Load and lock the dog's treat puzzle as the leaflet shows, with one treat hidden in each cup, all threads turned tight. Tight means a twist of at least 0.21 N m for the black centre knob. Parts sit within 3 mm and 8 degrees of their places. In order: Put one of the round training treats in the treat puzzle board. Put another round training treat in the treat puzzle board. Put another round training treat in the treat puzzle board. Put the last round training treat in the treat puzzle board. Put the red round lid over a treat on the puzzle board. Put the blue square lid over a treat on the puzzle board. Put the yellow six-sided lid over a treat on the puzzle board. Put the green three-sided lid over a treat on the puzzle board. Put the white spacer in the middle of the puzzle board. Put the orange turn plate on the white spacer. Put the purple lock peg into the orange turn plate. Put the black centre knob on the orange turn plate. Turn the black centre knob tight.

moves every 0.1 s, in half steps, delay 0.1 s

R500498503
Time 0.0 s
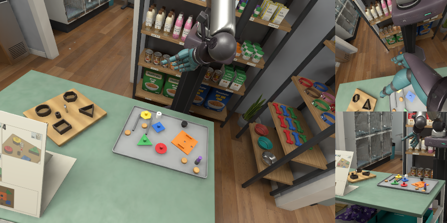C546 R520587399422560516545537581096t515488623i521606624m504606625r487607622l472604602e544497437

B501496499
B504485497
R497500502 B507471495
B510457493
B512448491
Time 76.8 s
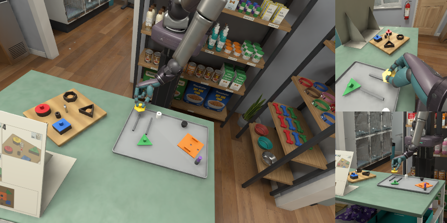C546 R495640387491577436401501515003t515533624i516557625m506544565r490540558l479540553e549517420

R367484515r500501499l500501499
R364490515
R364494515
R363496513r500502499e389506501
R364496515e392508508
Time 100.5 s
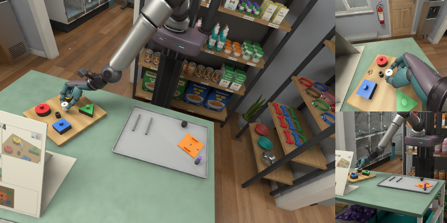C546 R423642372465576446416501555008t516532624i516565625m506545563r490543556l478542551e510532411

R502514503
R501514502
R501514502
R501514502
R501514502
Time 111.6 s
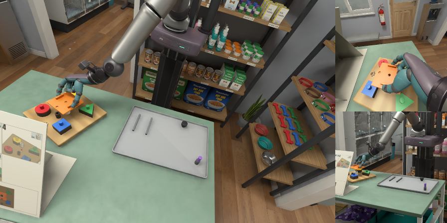C546 R424634372464576446416500555048t515504624i515589625m506545562r490543556l478542551e512524414

R492504503
hold
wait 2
R501500502
R501506502500502500500e503510495
R504510502
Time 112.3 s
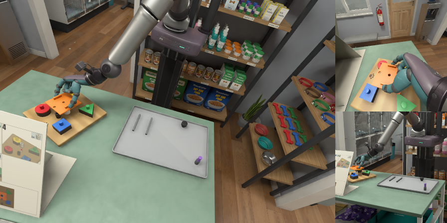C546 R422635373463576446417500556048t515504624i515589625m506545562r490543556l478542551e509526414

R504512502
R503512500
R501512502
R500514503
R500514503
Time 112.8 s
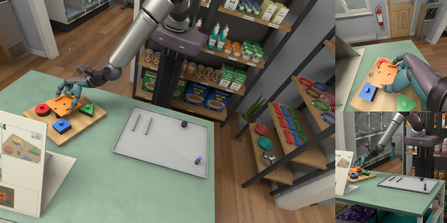C546 R423638372463576447418500557048t515504624i515589625m506545562r490543556l478542551e510529412

R500514503
R500512503
R500512503
R500512503
R500512503
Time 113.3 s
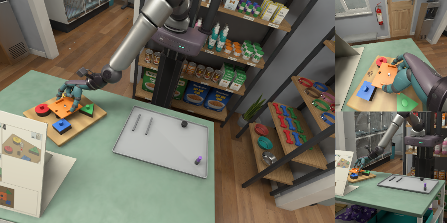C546 R423640372463576447418500557048t515504624i515589625m506545562r490543556l478542551e510531412

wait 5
R501500502
R501502502
hold
hold
hold
Rt501515500i501484500
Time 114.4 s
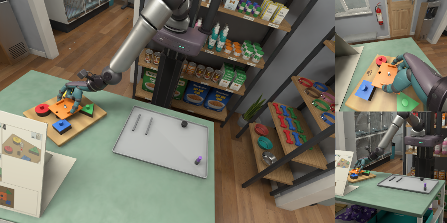C546 R423642372463576447418500557048t516504624i515590625m506545562r490543556l478542551e510533411

R500500503t500507500i500492500
Rt500499500i500501500
R500498503t500497500i500502500
R500494503t500495500i500505500
R500482503t499494500i500506500m500499503r500498502l500499502
R500472503i500504500m500498507r500499504l500499503
R500464503m500499509r500498507l501497504
R500464503l501499505
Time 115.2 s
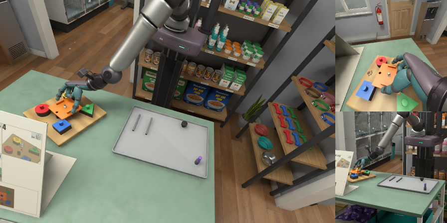C546 R423639372463576447418500557058t515497624i515596625m506543567r490542559l478540553e510530412

R500472503m500500505r500500504
Rm500500503r500500502l500500503
Rr500500502
Rl500500502
Rr500499501
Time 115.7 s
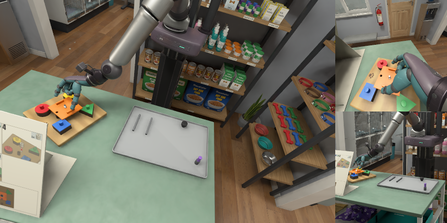C546 R423635373463576447418500557058t515497624i515596625m506543574r490541565l478539559e510527414

Rr500499501
R501490502t500512500i500488500
R503476500
R518462496502498499500t500511500i500489500
R541458491505490496500t500511500i500489500
R570464483508482494500t500510500i500489500
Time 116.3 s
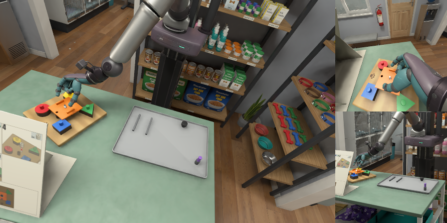C546 R424631372464576447417500556039t515509625i515583626m506543574r490540566l478539559e510524415

R597476475512474493500t500510500i500488500e542456518
R613490470514468492500t500509500i500494500e547464514
R624498467517466492500t500499500e547468514
R625502465517464492500t501504499i501493499m500500499r500500499l501500499e541472514
R627504464518464494500t500504500i500498500m500500501r500500501l501500500
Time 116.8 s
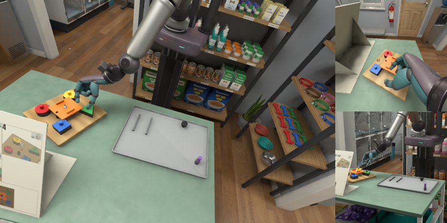C546 R449628365480584449407500536021t515520624i515569626m506543574r490540566l479539559e520514419

R627506467518464494500t500505499i500496499m500501500r500501500
R627506464519464495500t500502500i499502500m500500501r500500501
R628506466519464495500
R628506463519464498500
R628506463519464498500e528496503
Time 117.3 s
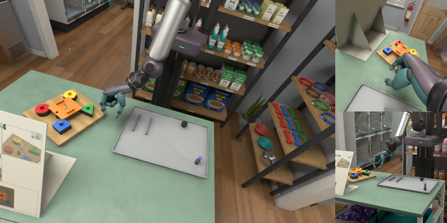C546 R474630358494590457401500513016t515525624i515569625m506543575r490540566l479539559e525510421

R628506463517464499500
R628506463517464499500
R631506463518464501500
R630506464518466501500
R631506463518464504500
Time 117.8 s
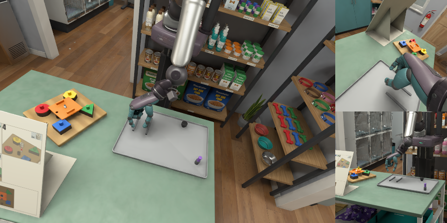C546 R502632350504595470401500487016t515525624i515569625m506543575r490540566l479539559e530510422

R628506463518464504500e527520486
R631506463518464504500
R631506463517464505500
R631506463518464506500
R630506464516464508500
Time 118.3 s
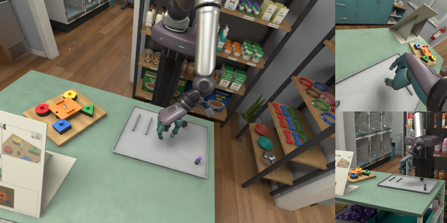C546 R530633342507599484408500461016t515525624i515569625m506543575r490540566l479539559e535514419

R627508464516466508500
R619510467515466509500e542552479
R606514473515466509500e545552483
R585518479512470509500
R562520485507480505500
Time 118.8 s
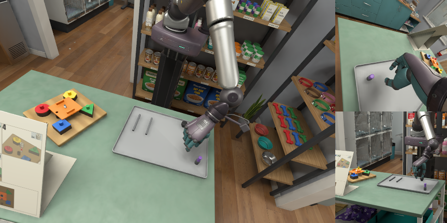C546 R555636335502600498420500440016t515525624i515569625m506543575r490540566l479539559e543524414

R538518490502490503500
R519512495
R507504499500498500500
hold
hold
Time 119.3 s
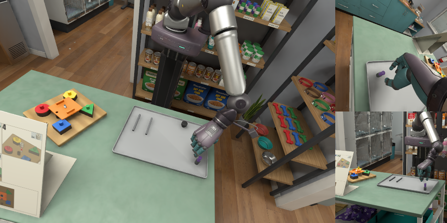C546 R562639333500600500425500434016t515525624i515569625m506543575r490540566l479539559e547530413

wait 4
R497496502
hold
hold
hold
R505512496
R508524491
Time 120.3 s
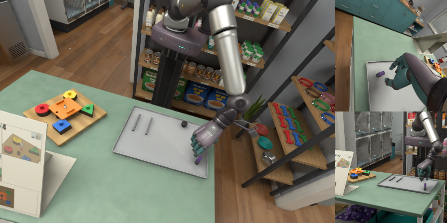C546 R562639333500600500425500434016t515525624i515569625m506543575r490540566l479539559e547530413

R510534490
R507534492
R503528495
R502522499
hold
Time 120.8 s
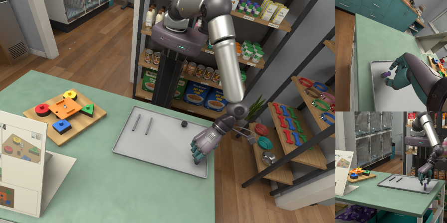C546 R564646331500600500425500434016t515525624i515569625m506543575r490540566l479539559e549537410

R500506503
hold
hold
hold
Rt500504500i500495500
hold
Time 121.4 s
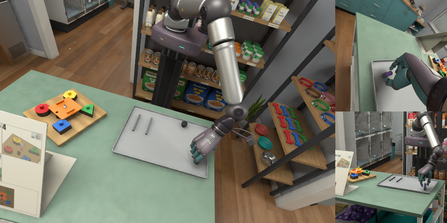C546 R564647331500600500425500434015t515526624i515568625m506543575r490540566l479539559e549538410

Rt500504500i500495500
Rt500504500i501495500
Ri501495500
Rt500503500i501495500
Rt500504500i500495500
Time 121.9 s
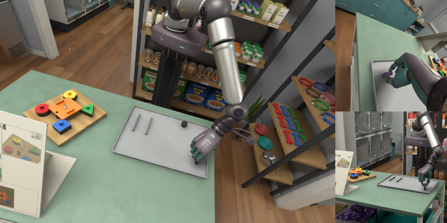C546 R564647331500600500425500434006t515531624i516560625m506543575r490540566l479539559e549538410

Ri500495500
Rt500508498i501492497m500500499r500500499
Rt502524490i504476488m500500497r500500497l500500498
Rt505538480i508464478
Rt506540478i508462475m500500497r500500497l500500497
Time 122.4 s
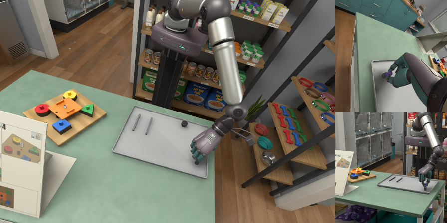C546 R564647331500600500425500434001t515534624i518557625m506543573r490540565l479539558e549538410

R500496503i507461474m500500497r500500497
R500486503i508461475m500500497r500500497l501501498
R500474503t508539478m500500497r500500497l501501498
R497456502m500500497r500500497l500501498
R492442503
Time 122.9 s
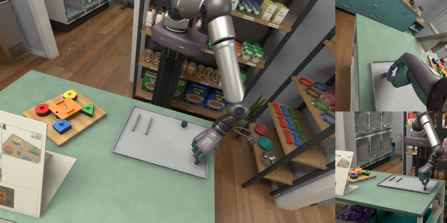C546 R564645330500600500425500434000t514535623i516557625m507544568r491540560l479540555e549537411

R476432509m500500497r500501497l500500498
R454428513
R424436519500502500500m500500497l500501498e459432522
R397448525500504500500e452434523
R380464528m500501498r499501499
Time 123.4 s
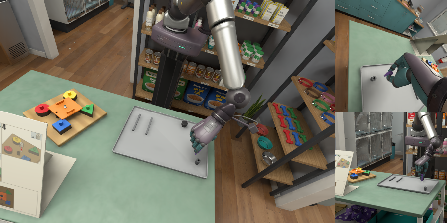C546 R555631332500600500424500434000t514536623i516557625m507544564r491541557l479541552e543525414

R372474532500504500500
R368484532500504500500
R368490532500504500500r500502499
R368494532500506500500e448470518
R368496532
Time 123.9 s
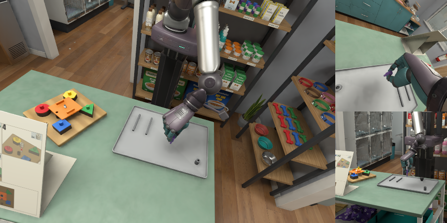C546 R528627338500600500423500437000t514536623i516557625m507545563r490542556l478542551e530514419

R368496532500504500500
R368498532501504502500
R368496532500504500500
R368496532500504500500
R368496532500504500500e447492516
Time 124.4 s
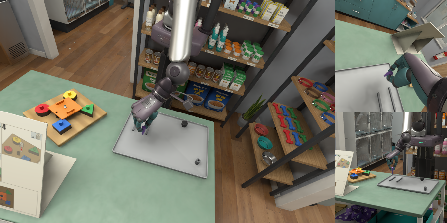C546 R501627345500600500421500439000t514536623i516557625m507545563r490543556l478542551e519509422

R368496532498504501500
R368496532498506501500
R368498532t509539478i509461475
R368498532500504500500
R368498532500504500500
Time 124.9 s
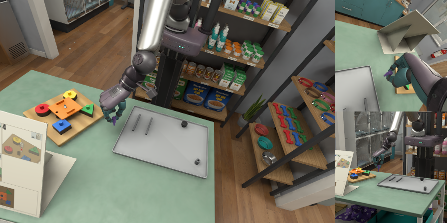C546 R470627352500600500419500442001t515535624i516557625m507545563r490543556l478542551e504508427

R368496532500504500500e430512522
R368496532500506500500e429514523
R368496532e426518525
R369498531498504501500
R371500530498504501500
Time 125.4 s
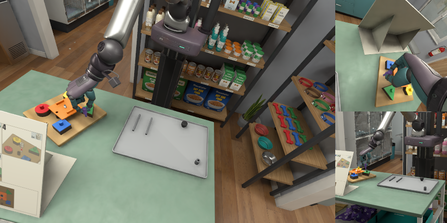C546 R445626357500600500417500445000t519535624i516557625m507545563r490543556l478542551e491510431

R378500529498504501500t503538478
R390504528500504500500
R405506524500504500500
R428514518
R450518514
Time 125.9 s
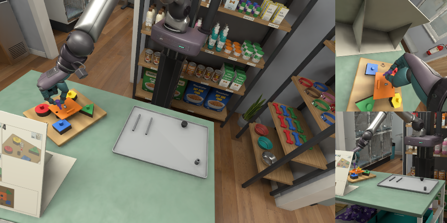C546 R421627363500600500415500447000t519536623i516558625m507545563r490543556l478542551e475516438

R473514508t502537479i509460474
hold
hold
hold
hold
Rt501537480
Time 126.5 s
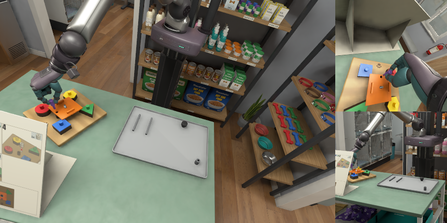C546 R416630364500600500415500447000t519536623i516558625m507545563r490543556l478542551e471520440

R503500500
hold
R504500502
hold
hold
Rt500537479i509459473
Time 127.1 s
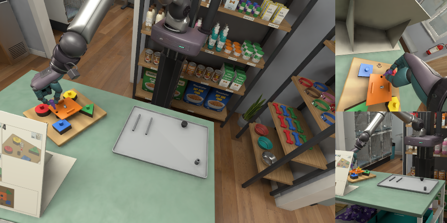C546 R416630364500600500415500447000t518536623i516558625m507545563r490543556l478542551e471520439

hold
hold
R501502502
R501506504t506536481e504506492
R501510504e505506491
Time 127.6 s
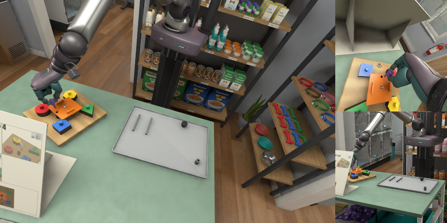C546 R416630364500600500415500447000t508538622i517558625m507545563r490543556l478542551e471520439

R501512504t516534482
R501514504t514525486i504481486
R499514506t509515492i501496499
R501512504t505483511i495524516m499498512r500497511l501497508
R501508504i495522514
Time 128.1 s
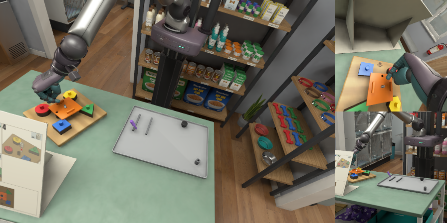C546 R416633364500600500415500447000t510557615i521531613m507546563r490543556l478541552e472522438

Ri496517509m500499510
Rt506491505i498512505r500500502
Rt507494503i499508503m500500501
Rt507495502i500507503m500500497r500500498l500501498
R501498502t507498501i500506502m500500498
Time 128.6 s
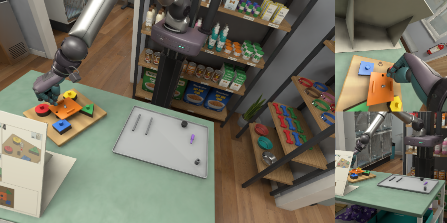C546 R416634365500600500415500447000t508550621i519540621m506544574r490540566l479539559e472522437

Rt506497502m500500497r500500497
Ri500506503m500500497l500501498
Rt505497502r500501498
Ri501506503m500500498r500501498l500500498
Rt504493503i500509504l501500500
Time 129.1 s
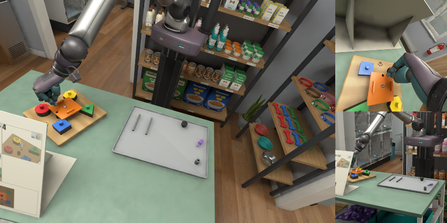C546 R416634365500600500415500447000t508550621i519542622m506544570r490541562l478540556e472522437

Rm500499501r500500501l501499502
Rm500499503r500500503
Ri501506502m500499503r500500503l500499503
Rm500500503r500500502l500500502
Rt503495501i501506502r500500502
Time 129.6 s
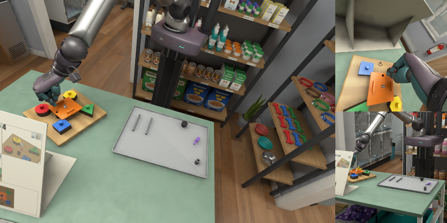C546 R416634365500600500415500447000t508548622i520545624m506543572r490541564l479539558e472522437

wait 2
Rt503497501
Ri501505502
hold
Rt502498501r500500499
Rm500500499
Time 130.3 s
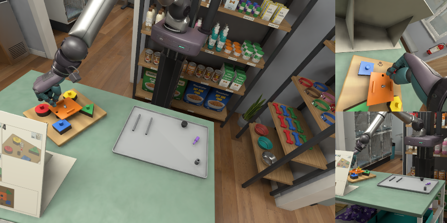C546 R416634365500600500415500447000t509547621i521547624m506544573r490541565l479539559e472522437

hold
Ri501502501l500500499
hold
Rt502499501m500500499r500500499
Rt502500500i500501500m500500498r500500498l500500499
Rm500500498l500500498
Rt502500500i501500500m500500498r499500498
R514500502501494502500t502496501i500503501m500500499r499500500
R533500500505486503500t502487502i499512503m500500502r500500502l500500502
R557502498508474507500t502479502i498520503m500500504
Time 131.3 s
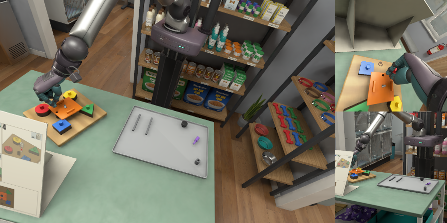C546 R417634365499600500416500446000t510546622i522548625m506544570r490540563l478539557e472522437

R578502495512464509500t501481501i498519501r500500502
R599504493511458511500t501489500i498511499r500500502l501500501
R615504494513456513500t501496500i498505499e589468455
R620506495513456513500t502499501i498501500
R620506497511458511500e592474461
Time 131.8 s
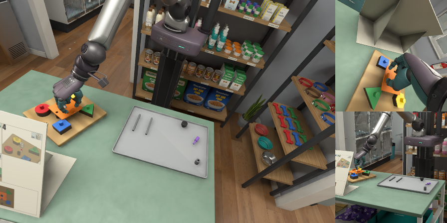C546 R435635363491599507434499425016t512525623i518569626m506544574r490540566l479539559e483516432

R618506499510460513500i498500500e558478483
R623506498508458514500t501500500e528480501
R626506498507456515500
R629506496507454515500t501500500
R630506497505454516500
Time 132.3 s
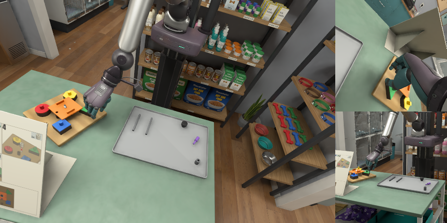C546 R463637362477597509463500407017t514525624i516569626m506544574r490540566l479539559e495510429

R632506496504454518500t501500500i499500499
R630508497504454518500
R628508498504454518500e533502484
R628508498502454519500e535504483
R628508498501454517500
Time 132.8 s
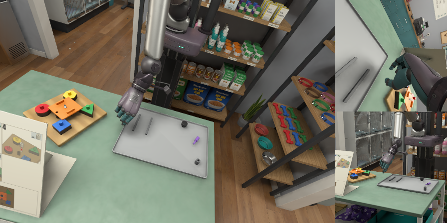C546 R487638361463593503492500400017t515525624i515569625m506544574r490540566l479539559e500510427

R628508501498454517500
R628508501498454517500
R626506502496454518500
R625506501495456517500
R625506501494456518500e550518476
